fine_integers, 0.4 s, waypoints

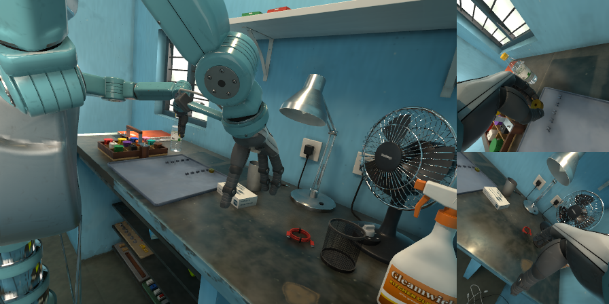R 302 -500 206, 0 0 -100, 100 0 0, 96, tips 15 -12 123, 21 106 124, 4 106 125. L 612 162 152, 1 0 -100, -54 -84 0, 18, tips 16 -30 124, 21 -64 126, 4 -62 125. Base. Camera -11 -728 376, 71 66 -25, 70 -70 13
30216,-50014,20582,-22200,-22218,-7,9600,1505,-1194,12310,2121,10563,12425,405,10616,12530,61242,16230,15179,30110,-8916,185,1840,1551,-2962,12429,2103,-6407,12575,408,-6197,12510,0,0,0

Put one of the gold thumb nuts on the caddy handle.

30197,-50030,20583,-22207,-22219,4,9600,1501,-1189,12311,2123,10560,12426,403,10614,12531,52050,28003,14149,29078,-11568,276,372,1721,-4368,12031,2036,-5337,12256,448,-5872,12369,2,-7,-1
